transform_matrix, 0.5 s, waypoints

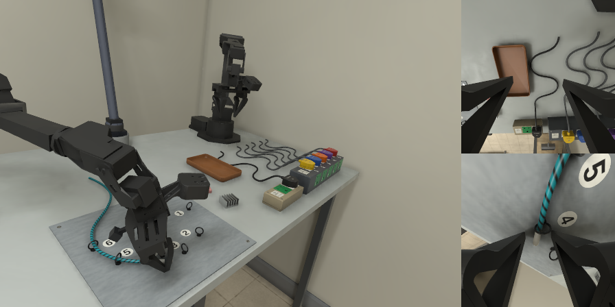R 625 -159 18, 14 34 -93, -92 38 1, 34. L 295 278 177, 1 -1 -100, 3 100 -1, 66. Camera 946 -368 368, -65 68 -34, 68 72 13
right matrix: -0.358 -0.924 0.135 0.625 -0.858 0.383 0.342 -0.159 -0.367 0.006 -0.930 0.018; gripper: 0.034
left matrix: -1.000 0.025 0.011 0.295 0.025 1.000 -0.013 0.278 -0.011 -0.013 -1.000 0.177; gripper: 0.066

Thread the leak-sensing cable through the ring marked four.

right matrix: -0.358 -0.924 0.135 0.626 -0.858 0.383 0.342 -0.157 -0.367 0.006 -0.930 0.018; gripper: 0.024
left matrix: -1.000 0.025 0.007 0.295 0.025 1.000 -0.016 0.278 -0.008 -0.016 -1.000 0.177
